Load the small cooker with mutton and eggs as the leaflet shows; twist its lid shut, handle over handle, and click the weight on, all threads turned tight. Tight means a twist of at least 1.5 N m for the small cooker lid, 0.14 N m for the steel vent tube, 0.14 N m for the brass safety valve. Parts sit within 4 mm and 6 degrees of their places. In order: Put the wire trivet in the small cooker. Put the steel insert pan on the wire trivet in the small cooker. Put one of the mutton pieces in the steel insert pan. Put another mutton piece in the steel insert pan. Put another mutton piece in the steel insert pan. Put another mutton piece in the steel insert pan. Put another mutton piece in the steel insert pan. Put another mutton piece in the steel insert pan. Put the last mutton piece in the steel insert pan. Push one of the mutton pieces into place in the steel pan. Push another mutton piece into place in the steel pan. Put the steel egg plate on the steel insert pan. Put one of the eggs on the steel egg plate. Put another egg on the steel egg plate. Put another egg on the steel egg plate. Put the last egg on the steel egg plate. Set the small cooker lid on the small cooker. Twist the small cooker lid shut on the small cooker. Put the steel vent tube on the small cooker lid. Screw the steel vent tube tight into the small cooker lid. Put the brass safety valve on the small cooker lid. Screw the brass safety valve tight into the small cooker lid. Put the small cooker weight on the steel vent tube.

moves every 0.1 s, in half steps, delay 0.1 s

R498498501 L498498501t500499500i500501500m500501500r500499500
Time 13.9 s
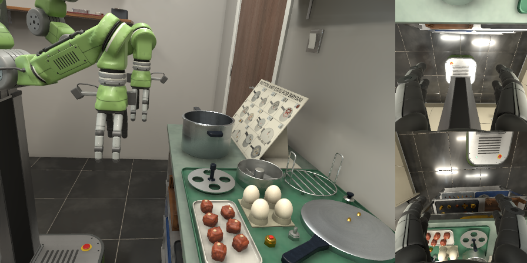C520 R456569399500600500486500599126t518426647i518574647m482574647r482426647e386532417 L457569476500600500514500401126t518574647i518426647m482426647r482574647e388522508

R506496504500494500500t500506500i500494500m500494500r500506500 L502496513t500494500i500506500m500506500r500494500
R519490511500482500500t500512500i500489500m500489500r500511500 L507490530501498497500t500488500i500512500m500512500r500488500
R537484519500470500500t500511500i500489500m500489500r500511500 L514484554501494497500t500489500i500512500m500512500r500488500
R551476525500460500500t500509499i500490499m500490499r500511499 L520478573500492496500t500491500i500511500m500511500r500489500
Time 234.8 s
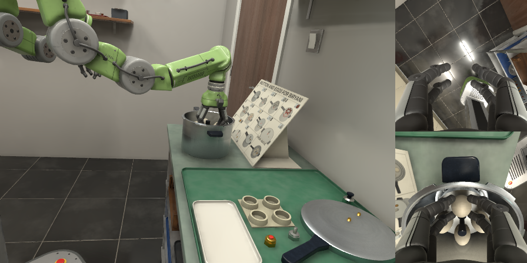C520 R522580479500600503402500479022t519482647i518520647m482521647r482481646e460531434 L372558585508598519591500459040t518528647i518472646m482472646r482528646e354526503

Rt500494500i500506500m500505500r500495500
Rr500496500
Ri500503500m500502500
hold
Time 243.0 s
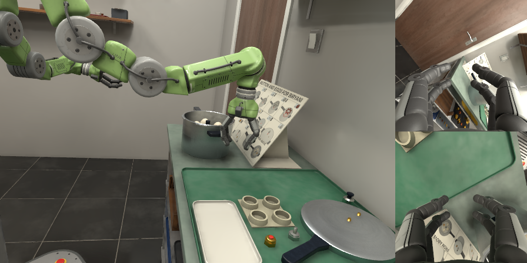C520 R543579447500600500405500532046t518469647i518531647m482531647r482469646e471529423 L407556579597518514522414454040t518528647i518472646m482472646r482528646e349539493

L445470468504530495500
L444478470513530503500
L447486476522530511500
L449502479532532526500
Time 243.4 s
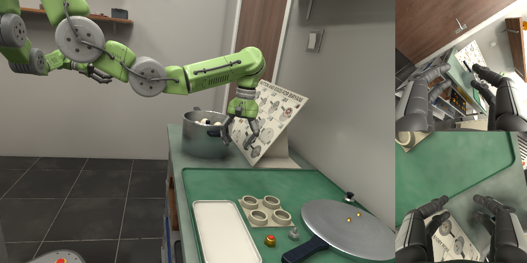C520 R543579447500600500405500532046t518469647i518531647m482531647r482469646e471529423 L396552573598519496513418444040t518528647i518472646m482472646r482528646e346536499

L450518490546538546500
L454526503554540558500
L461524516552538557500
L468516521544532551500
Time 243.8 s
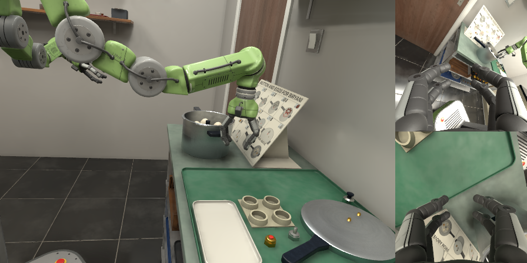C520 R543578447500600500405500532046t518469647i518531647m482531647r482469646e471529423 L387558573583554485519447417040t518528647i518472646m482472646r482528646e345532506

L470510525537526546500
L472502524534522539500
L472498524529520535500
L473492523525518532500
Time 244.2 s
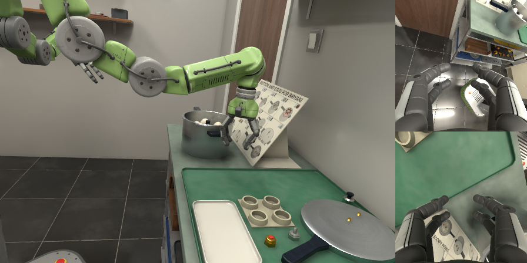C520 R543579447500600500405500532046t518469647i518531647m482531647r482469646e471529423 L380560578562578489515474405040t518528647i518472646m482472646r482528646e347529510

L475490522522516529500
L479488520520514526500
L481488519518512522500
L482488514515512520500
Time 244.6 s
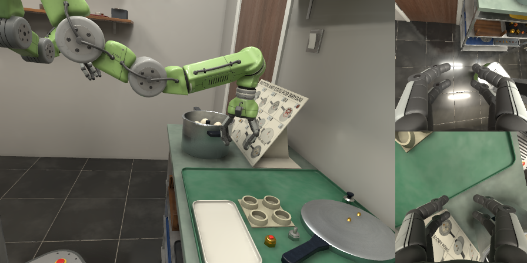C520 R543579447500600500405500532046t518469647i518531647m482531647r482469646e471529423 L375558583545589495508491401040t518528647i518472646m482472646r482528646e348528513

L484488513513510516500
L485488510509506513500
L490490507507504510500
L493494504505504506500
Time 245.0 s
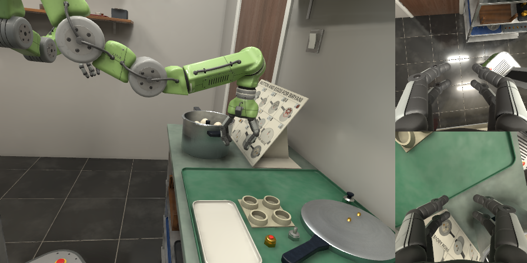C520 R543578447500600500405500532046t518469647i518531647m482531647r482469646e471529423 L372556585536593500503498400040t518528647i518472646m482472646r482528646e349527514

hold
L497498499501500502500
hold
hold
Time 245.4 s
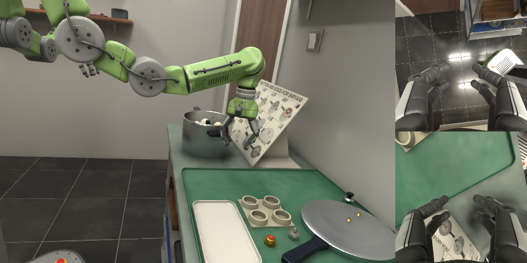C520 R543579447500600500405500532046t518469647i518531647m482531647r482469646e471529423 L372556586534594501502500400040t518528647i518472646m482472646r482528646e350527514

hold
B503500495
B512499482
B524497463
B534495447
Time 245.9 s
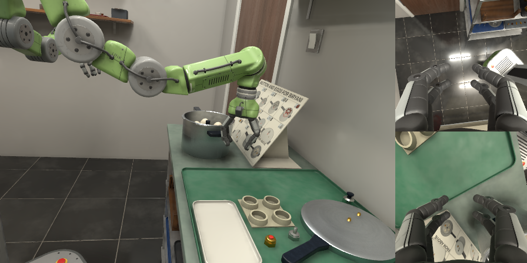C520 R545578443501600500406501535046t518469647i518531647m482531647r482469646e474529421 L378555587535594500499500400040t518528647i518472646m482472646r482528646e357527518

B541494436
B544494432
B544494433
B539494440
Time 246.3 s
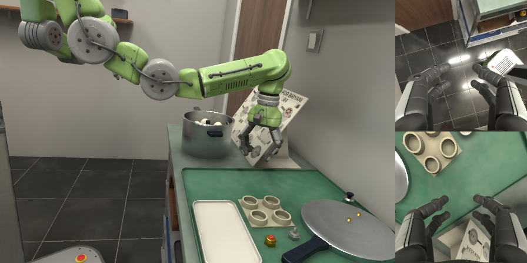C520 R560579423500600500414500551046t518469647i518531647m482531647r482469646e485529413 L422556594534594493481499402040t518528647i518472646m482472646r482528646e389527530

B530495453
B518497470
hold
B501500498
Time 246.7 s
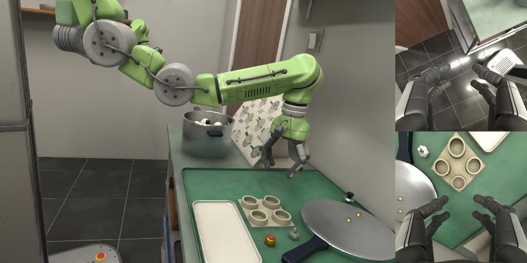C520 R568579406500600500421500561046t518469647i518531647m482531647r482469646e490529407 L451556593532594490470500405040t518528647i518472646m482472646r482528646e405527532

B500500499
B502500496
B504500494
B506500493
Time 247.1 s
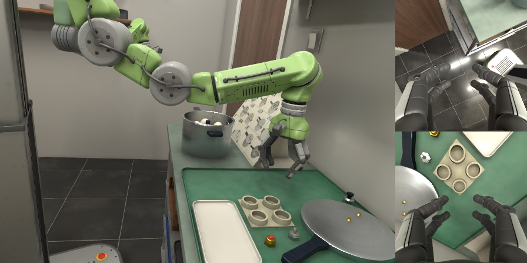C520 R566578405500600500421500562046t518469647i518531647m482531647r482469646e491529407 L450556593533594489469500405040t518528647i518472646m482472646r482528646e407527533

B506500492
B507499490
B507499489
B508499488
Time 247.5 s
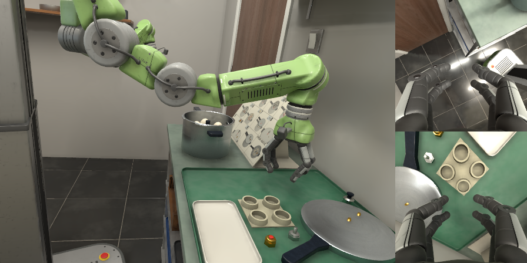C520 R568579402500600500423500564046t518469647i518531647m482531647r482469646e492529405 L458556593532594488467500406040t518528647i518472646m482472646r482528646e412527533

B508500487
B509499486
B510499485
B510499484
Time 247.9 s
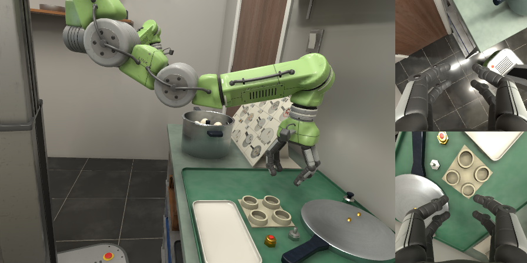C520 R569578397500600500425500567046t518469647i518531647m482531647r482469646e494529403 L466556591532594487463500407040t518528647i518472646m482472646r482528646e418527534

B511499483
B511499483
B511499483
B511499482
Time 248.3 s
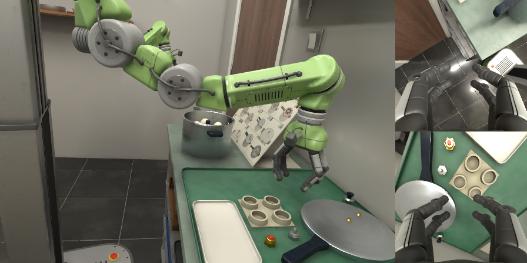C520 R572578391500600500429500570046t518469647i518531647m482531647r482469646e496529400 L477556590531594486459500409040t518528647i518472646m482472646r482528646e427527535

B511499482
B512499482
B512499483
B511498483
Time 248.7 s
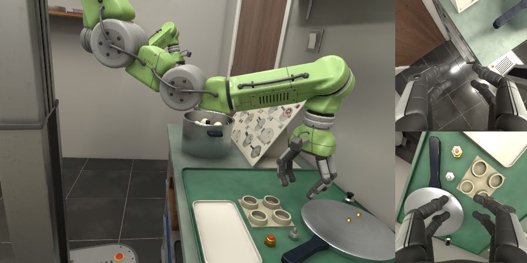C520 R573578384500600500432500574046t518469647i518531647m482531647r482469646e498529397 L489556587531594484454500411040t518528647i518472646m482472646r482528646e436527535

B510498483
B510499483
B511499484
B510499485
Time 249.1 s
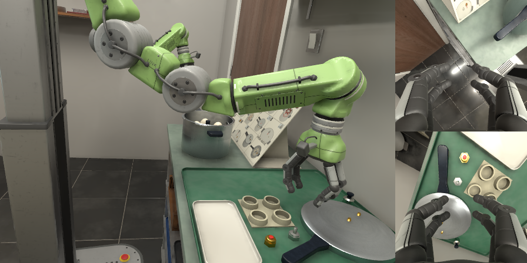C520 R574579377500600500436500577046t518469647i518531647m482531647r482469646e500529393 L500556584530594483450500413040t518528647i518472646m482472646r482528646e444527534

B509499487
B508500487
B507500489
B507499489
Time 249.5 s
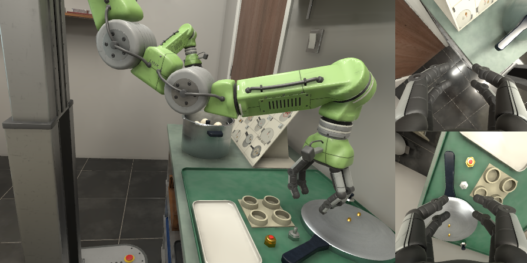C520 R575579371500600500439500579046t518469647i518531647m482531647r482469646e501529391 L509556581529594482447500415040t518528647i518472646m482472646r482528646e451527534

B506499491
B505499492
B504500494
B503500495
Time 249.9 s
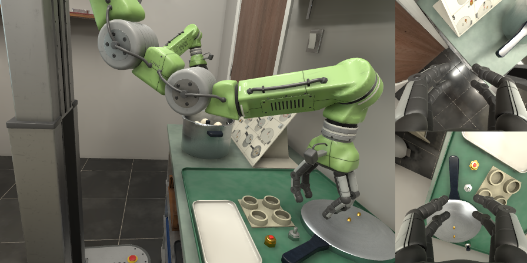C520 R575579368500600500441500581046t518469647i518531647m482531647r482469646e502529389 L514556579529594481445500417040t518528647i518472646m482472646r482528646e455527533

hold
B501500498
hold
hold
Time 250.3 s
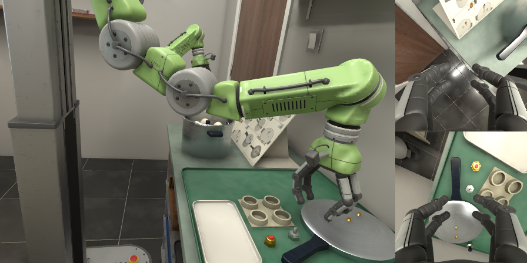C520 R575578367500600500442500581046t518469647i518531647m482531647r482469646e502529389 L516556579528594481444500417040t518528647i518472646m482472646r482528646e456527533

hold
hold
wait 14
R496514493500502500500
R496530484500504500500
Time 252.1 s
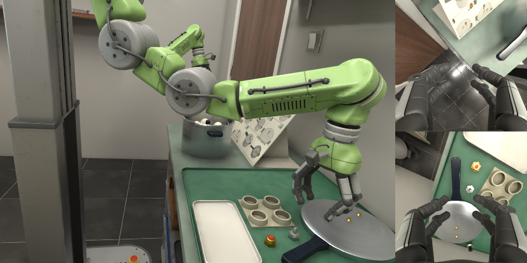C520 R575579367500600500442500581046t518469647i518531647m482531647r482469646e502529389 L516556579528594481444500417040t518528647i518472646m482472646r482528646e456527533

R495546478500506500500
R496554475500506500500
R495562482
R496562488
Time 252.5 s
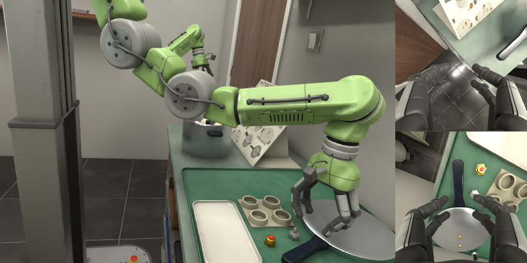C520 R575589362499600500445499583046t518469647i518531647m482531647r482469646e502532387 L516556579528594481444500417040t518528647i518472646m482472646r482528646e456527533

R497554495
R496544497
R497530499
R498520501
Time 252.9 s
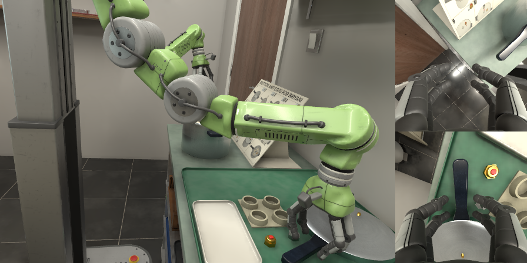C520 R574599361499600500445499583046t518469647i518531647m482531647r482469646e502533387 L516556579528594481444500417040t518528647i518472646m482472646r482528646e456527533

hold
hold
Rt500503500i500497500m500497500r500502500
Rt500508500i500491500m500492500r500508500
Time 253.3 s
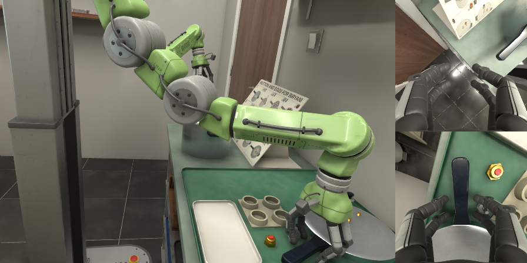C520 R574601361500600500445500583045t518469647i518531647m482530647r482469646e502534387 L516556579528594481444500417040t518528647i518472646m482472646r482528646e456527533

R497500499t500512500i500488500m500488500r500512500
R497500499t500512500i500488500m500488500r500512500
Rt500503499i500495499m500494499r500505499
Rt500517492i500473488m500472488r500526489
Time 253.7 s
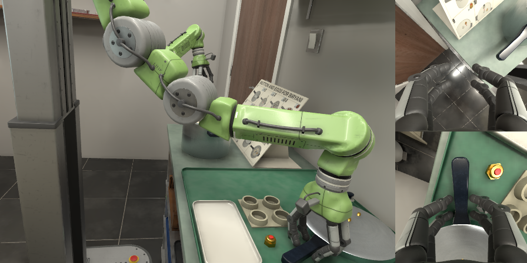C520 R574601361500600500445500583030t518477648i518524648m482525648r482475648e502534387 L516556579528594481444500417040t518528647i518472646m482472646r482528646e456527533

Rt500532482i500455472m500454472r500545473
Rt500539476i500448462m500447462r500553462
Rt500538477i500449463m500448463r500552463
Rm500448464r500551464
Rt500537478
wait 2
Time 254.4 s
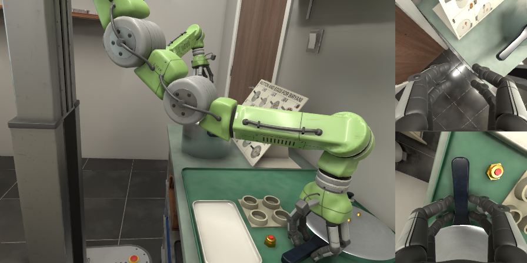C520 R574601361500600500445500583027t518479646i518522646m482523646r482477646e502534387 L516556579528594481444500417040t518528647i518472646m482472646r482528646e456527533

R497478499 L495502496498506496500
R498456501 L491508491495512494500
R496434509499502498500 L486514489493518490500
R490424523501506497500e496498505 L484520486491522487500e487496496
R479428551501522497500 L480524483488528486500
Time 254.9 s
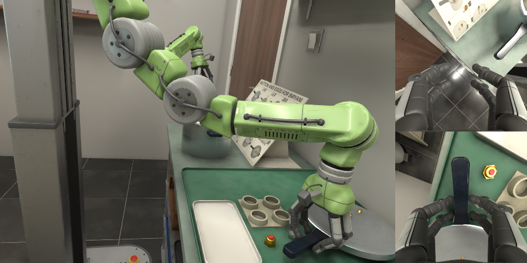C520 R574593362499600499446500584026t518479645i518522646m482523646r482477646e500533388 L515558577531592475437500423040t518528647i518472646m482472646r482528646e454527533

R470440576500538496500 L478526480486534482500
R460456602501548497500 L477530478485536480500
R457462612503552496500 L477532478485536480500
R455464618503554496500 L478530480486536482500
